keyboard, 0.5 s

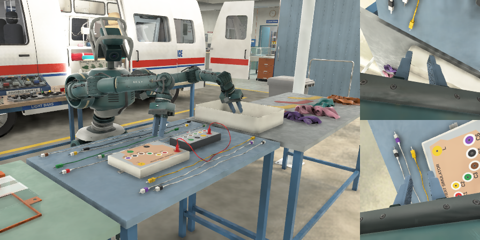R -77 358 1167, -12 93 -34, -65 18 74, 31. L 315 360 1629, 45 84 31, -80 23 55, 31. Base. Camera 523, 1 25 97, 100 -2 0

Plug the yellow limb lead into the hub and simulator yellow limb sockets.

R> a1 f63 s29 k5 q13 j12 L> d35 f61 s9 i16 e12 l4
